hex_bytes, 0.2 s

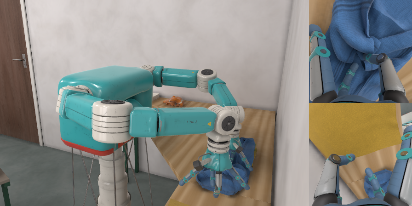R 177 447 644, -1 100 0, 6 0 100, 35, tips 0 -24 123, 96 0 108, 0 24 123, -92 0 112. L 307 533 939, 0 100 1, -65 0 -76, 19, tips 0 16 123, 93 0 112, 0 -16 123, -90 0 114. Base. Camera 564, 0 28 96, 100 0 0

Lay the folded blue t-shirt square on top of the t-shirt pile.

800800800800800800B8B8008008008008008008008008008008008007F38127A78007FE884D2380080F8008008008008007F07FE800800800800800800
